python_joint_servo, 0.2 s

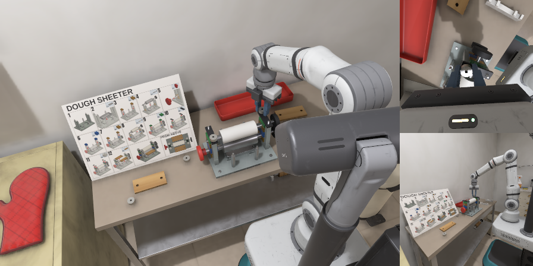R joints -3 3 115 -1 62 65, 463 17 924, 0 -1 -100, -89 -47 0, 24. Torso joints 319. Base. Camera -227 367 1697, 65 -11 -75, -28 -95 -10
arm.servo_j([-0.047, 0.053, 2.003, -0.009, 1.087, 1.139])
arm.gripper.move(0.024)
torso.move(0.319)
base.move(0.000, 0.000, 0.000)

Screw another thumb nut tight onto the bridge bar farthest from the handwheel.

arm.servo_j([-0.048, 0.052, 2.003, 0.003, 1.087, 1.605])
arm.gripper.move(0.000)
